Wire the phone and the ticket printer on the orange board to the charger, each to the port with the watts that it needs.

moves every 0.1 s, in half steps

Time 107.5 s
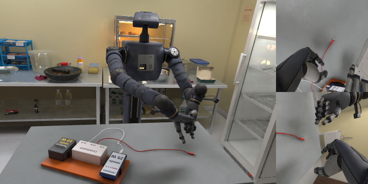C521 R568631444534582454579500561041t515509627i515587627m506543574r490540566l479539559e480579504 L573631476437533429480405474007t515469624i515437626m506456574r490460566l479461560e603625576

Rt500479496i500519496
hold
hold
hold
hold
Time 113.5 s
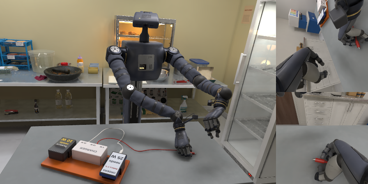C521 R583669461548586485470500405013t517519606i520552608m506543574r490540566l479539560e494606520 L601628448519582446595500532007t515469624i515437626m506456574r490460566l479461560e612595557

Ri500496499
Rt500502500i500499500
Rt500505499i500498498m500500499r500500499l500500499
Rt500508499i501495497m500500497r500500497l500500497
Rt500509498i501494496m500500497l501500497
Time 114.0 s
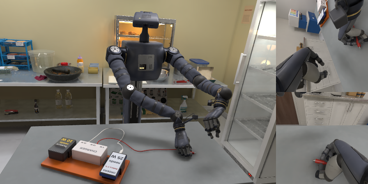C521 R583670461548586485470500405005t517525606i520548606m506543572r490540564l479539557e495606520 L601628448519582446595500532007t515469624i515437626m506456574r490460566l479461560e612595557

Ri501494496m500500497r500500497l501501497
Rt500506498i501491495m500500497r500500497l501501498
Ri501490494m500500497r500500497l500500498
Rm500500497r500500497l500500498
Rm500500497r500500497l500500498
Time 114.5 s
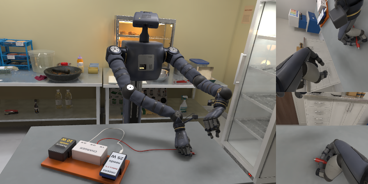C521 R583669461548586485470500405003t518528607i519550608m506543567r491540559l479540554e494605520 L601628448519582446595500532007t515469624i515437626m506456574r490460566l479461560e612595557

hold
R500494500t500506496i503487490m500500497r499501498l500501498
R500476500t500507496
R500450503m500501498r500501499
R495426512r500502499l500501499
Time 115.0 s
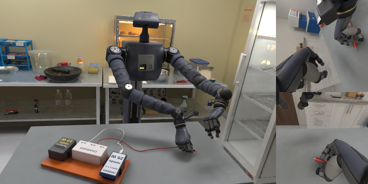C521 R582662462548587485470500405002t518530608i519550609m506544564r490541557l478541552e492604518 L601628448519582446595500532007t515469624i515437626m506456574r490460566l479461560e612595557

R487418526e459474470
R479420546
R474432560
R473444562
R476456552
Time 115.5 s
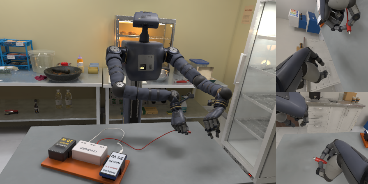C521 R576643475548586484470500405002t518530608i519551609m506544563r490542556l478542551e481600512 L601628448519582446595500532007t515469624i515437626m506456574r490460566l479461560e612595557

R484470537e481490491
R492482523
R496494510t498505495i503486488m500501499
L500500500
hold
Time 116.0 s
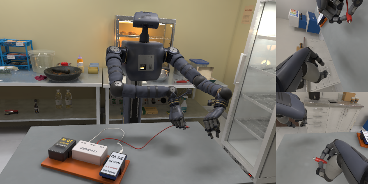C521 R574640479548586485470500405003t518530608i519551609m506545563r490542556l478542551e478599510 L601628448519582446595500532007t515469624i515437626m506456574r490460566l479461560e612595557

hold
B500500498
B500500492
B500500481
B500500470
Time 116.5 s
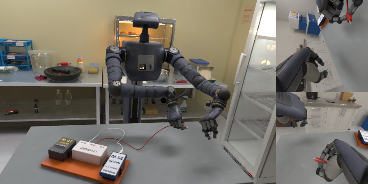C521 R569640477547587483466500406003t518530607i519551609m506545562r490542556l478542551e475599511 L595628445516582445596500529007t515469624i515437626m506456574r490460566l479461560e610595554

R494498497 L494500497 B500500459
B500500451
L494498500 B500500443
R499500501t498504496i503485487 B500500436
R499500501 L499500501 B500500430
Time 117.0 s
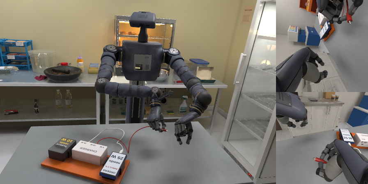C521 R538639468543587473447500415003t518529608i519550609m506545562r490542556l478542551e455599520 L555628431505582443600500508007t515469624i515437626m506456574r490460566l479461560e595595536

B500500427
B500500424
B500500422
R499498501 L499498501 B500500421
B500500423
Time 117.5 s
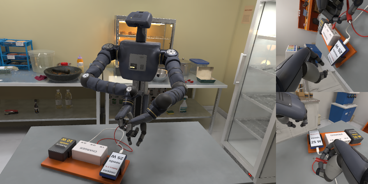C521 R492639467533587462425500434003t518529607i519550609m506545562r490542556l478542551e428599541 L498628426488582444598500478007t515469624i515437626m506456574r490460566l479461560e568595515

B500500426
B500500430
B500500436
R503500500 L503500500 B500500443
B500500451
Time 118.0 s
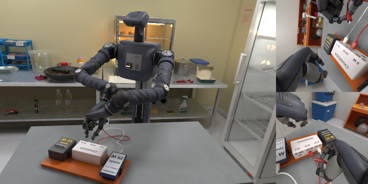C521 R455639476523586455411500455003t518529607i520550609m506545562r490542556l478542551e411599565 L451628436475582449589500455007t515469624i515437626m506456574r490460566l479461560e539595504

B500500460
L504500498 B500500470
R503500500 B500500480
B500500490
R504500498 L504498498
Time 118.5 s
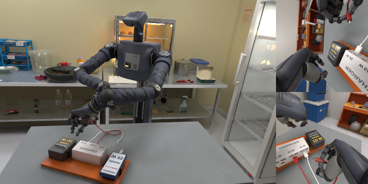C521 R444640482519586453407500463003t518529607i520550609m506545562r490542556l478542551e406599575 L436628441471582451585500448007t515469624i515437626m506456574r490460566l479461560e527595502

hold
hold
hold
L499500501
hold
hold
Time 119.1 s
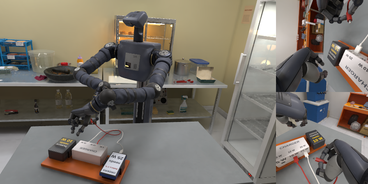C521 R444640481519586453407500463003t518529607i520550609m506545562r490542556l478542551e407599575 L437628441470582451585500448007t515469624i515437626m506456574r490460566l479461560e528595502

R490500502501504493500
R477502501504510481500t497505497i503485487
R466510501505516472500
R461516504504520466500
R462522503506522462500
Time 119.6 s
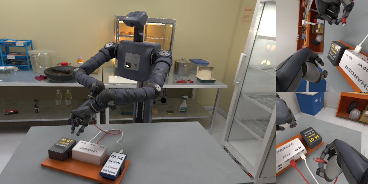C521 R438641482530583453406519473003t517529608i520550609m506545562r490542556l478542551e404601579 L437628441470582451585500448007t515469624i515437626m506456574r490460566l479461560e528595502

R466526501506524462500 L499500501
R470530500506522462500 L483504512
R474532498506522462500e498514514 L465512522
R476534497506522462500 L457522528
R479534494506522462500 L457530528
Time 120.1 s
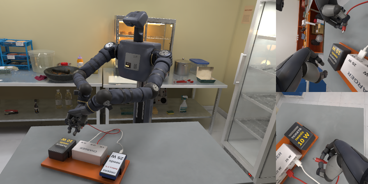C521 R431649481549571449416554495003t517529608i520550609m506545562r490542556l478542551e404606583 L431630445470582451585500448007t515469624i515437626m506456574r490460566l479461560e524596503

R481532491506522462500 L464536524
R485530489506522462500 L474540517
R488526486506520464500 L482540513
R490522485505518469500 L486538512
R491518486503516473500 L492536506
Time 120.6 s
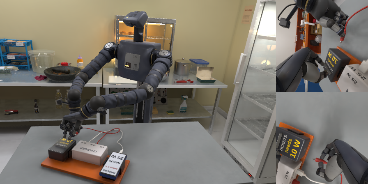C521 R427657477560555442441579513003t517529608i520550609m506545562r490542556l478542551e408610582 L423641449471582451585500448007t515469624i515437626m506456574r490460566l479461560e518599507

R494516483503514476500 L493532504
R491514478504510484500 L497528503
R490510469501506490500 L500524500
R492508473 L500518500499498501500
R494504480 L500514500
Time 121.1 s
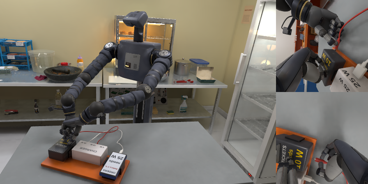C521 R425660471563547438454587519003t517529608i520550609m506545562r490542556l478542551e414608576 L422648450470582451586500448007t515469624i515438625m506456574r490460566l479461560e516601509

hold
R498502496
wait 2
L503514500t501500501
Li500498501
R497502497
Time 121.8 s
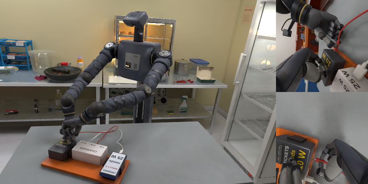C521 R425660469562547438454587519003t517529608i520550609m506545562r490542556l478542551e415607574 L422648450470581450586501449006t514469625i515438625m506456574r490460566l479461560e516601510

Li500498500
R497502497 Lt502501500
Li500497500
hold
hold
R498500496 L503516500t503501500
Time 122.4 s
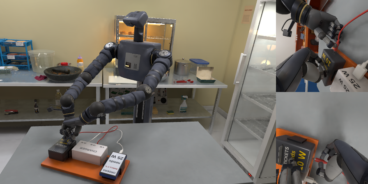C521 R424660469562547438454587519003t517529608i520550609m506545562r490542556l478542551e415606574 L422648450470581450586500449007t514469624i515438625m506456574r490460566l479461560e516601510

R497502494 L503518500
R498502493 Li500497501
R497502494
R498500493 Lt502497500i500501500
R498502493 Lt502493499i501505499m500500498r500500498l500500498
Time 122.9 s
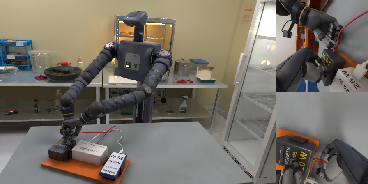C521 R424660468562547438454586519003t517529608i520550609m506545562r490542556l478542551e416605573 L422648450469581450586501449007t514469624i515438625m506456574r490460566l479461560e516601510

R497502494 Lt502490498i501508498m500500497r500500497l501500497
L503518500t502493498i501507498m500500497r500500497
Lt501499499i501504499m500500497r500500497l501499497
Lt500503501i500502500m500500497r500500497
Lt500505501i500500501m500500497r500499498
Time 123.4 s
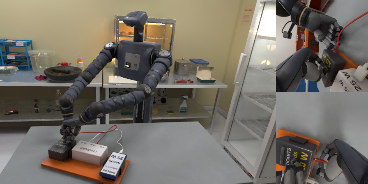C521 R424660468562547438454587519003t516529608i520550609m506545562r490542556l478542551e416605572 L422648450469581450586501448000t515462623i516441624m507456569r490460561l479460555e515601510

R500502494t499509494i505480481m500500501 Lt500505501i500499500m500500499
R498502490t500513492i506478477 L506522497i500499500m500500501r499499501l500500501
R498502490t500513492 Li500499500
R497502492 Lm500501502r500500502l500501502
Rm500500499
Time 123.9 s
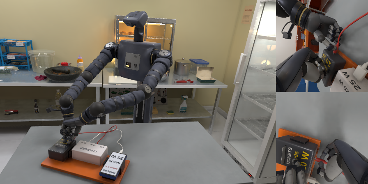C521 R424660467562547438453586519002t516531608i519551609m506545563r490542556l478542551e417604571 L422648450469581450586501449003t515466623i516440625m507456570r490459562l479460556e515601510

Lt500501500i500501500
Lt501500500
R495502490 Lt500499500i500502500m500499499r500500499l500500499
R492502485 Lt501498500i501503500m500499498r500500498l500499498
R491502483 Lm500500498
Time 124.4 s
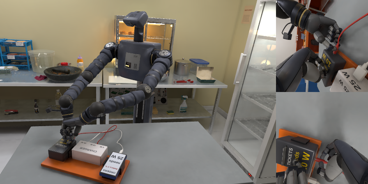C521 R424660466562547438454587519002t515531608i519551609m506545562r490542556l478542551e418603570 L422648450469581450586501449001t515465623i516440625m507456569r490459561l479460555e515601510

Lt501500500i500501499
Lt500502501
Li500499500m500500501l500500501
Li500500501r500500501
L506522497
R494500486 Lt501502500i500499500m500500501r500500501l501501501
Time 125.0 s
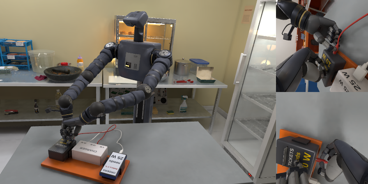C521 R423660466562547438454587519002t514531608i519551610m506545562r490542556l478542551e419602569 L422648450469581450586501449002t514465624i516440625m507456569r490459562l478460556e515601510

R492498482 Lt501502500i500499500m500500502r500500501
R494498483 Lr500500502
Ll500500501
Lt501500500i500501500
Lr499500500
Lr499500499l500500499
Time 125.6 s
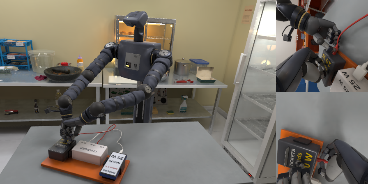C521 R423660465562547438454586519001t514532608i519552610m506545562r490542556l478542551e420601567 L422648450469581450586501449003t514466623i516439625m507456571r490459564l479461557e515601510

R496500493 Lm499500499r500500499
R499500499t503510493i506477475
R500500503
R500502506
R500502506 L506522497501500496500r500500499
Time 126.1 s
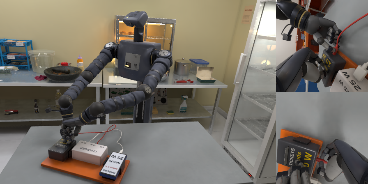C521 R423660466562547437454586519002t516531608i519551610m506545562r490542556l478542551e418603569 L422648450469581450586501448003t514466623i516440624m506456570r490460563l478461557e515601510

hold
hold
Lm500500499
Rt500508495i504482484
R499504499t500502499i501494496 L506520497t501506501i500494501m500500501r500500501
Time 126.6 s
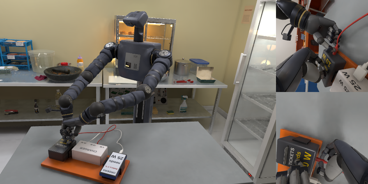C521 R424660466562547438454586519002t517531608i519551610m506545562r490542556l478542551e418603570 L422648450469581450586501448003t514466623i516440624m506456569r490460562l478461556e515601510

R497504497t500499500i500501500 L506516497t501516501i499483501m500500502r500500502l500500502
Rt500497500i500502500 L506514497t501522501i499477501m500501504l501501502
R494502497t501495501i500503500 L504510498t502521500i500477501m500500503r500500502l500500502
R489496506t500495501i499505500m500500501 L507498498i501482500m500500502r500500502l500500502
R479486519t499490498i498516499m500499505r500498503l500499501 L513484498t500504500i501488500
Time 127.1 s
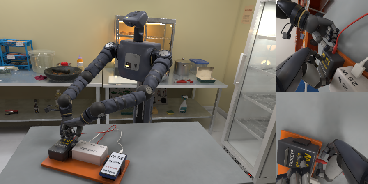C521 R422659467562547438454586519011t517525609i518557610m506545563r490542556l478542551e417603570 L423648450470582451586500448040t515490624i515414625m506457574r490460565l478461559e516601509

R469472531501500501500t498486502i497522498m500499506r500498506l501498505 L520462496i501494500
R466454534500496503500t497486506i497519500m500500506l500499504e449496534 L527444495t500499500i500503500
R475428526502488507500t499494502m500500506r500500502l500499502 L532434492t500499500i500506500
R482406516505482513500t501501497m500499505r500500502l501498503 L535430489
R488392510505480515500i500501500r500500502 L532434489
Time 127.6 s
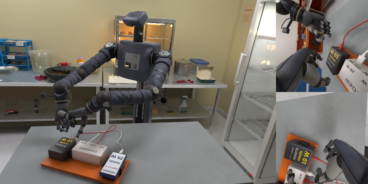C521 R414641474564553444446582517033t515513610i515579610m506544573r490540563l479538557e406600577 L431631448470582450586500448038t515490624i515416625m506457574r490460566l478461560e526600505

R489390509505478515500m500500502r500500502 L528440490
R490402507505480515500r500500502l500500501 L524450495
R492422506503484511500r500500502 L518460495
R496446504502488507500r500500502l500501501 L513472495e514484488
R497466503502492504500e493474496 L508482497e511488491
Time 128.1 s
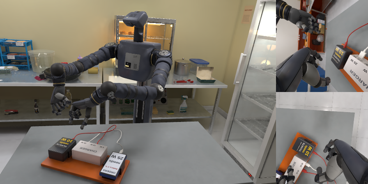C521 R413620476565562456435575510032t516514609i516579609m506544574r490540566l479538559e401588574 L437620446470582450586500448038t515490624i515417625m506457574r490460566l478461560e531596501

R499484501l500501501 L504492498
hold
hold
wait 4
R501500501
hold
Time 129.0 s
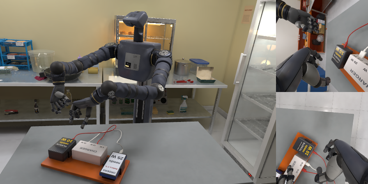C521 R412618476565562456435575510032t516514609i516579609m506544574r490540566l479539559e401586574 L437619446470582451586500448038t515490624i515417625m506457574r490460566l478461560e531595501

hold
hold
hold
hold
hold
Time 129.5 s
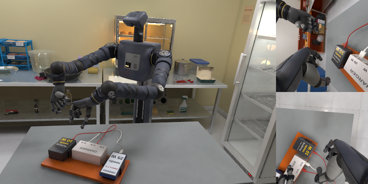C521 R413619476565562456435575510032t516514609i516579609m506544574r490540566l479539559e401586574 L437619446470582451586500448038t515490624i515417625m506457574r490460566l478461560e531595501

hold
hold
hold
hold
hold
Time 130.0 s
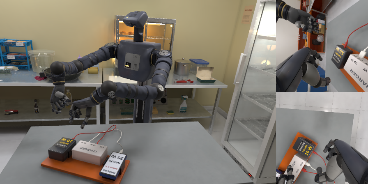C521 R412619476565562456435575510032t516514609i516579609m506544574r490540566l479539559e401586574 L437619446470582451586500448038t515490624i515417625m506457574r490460566l478461560e531595501

done
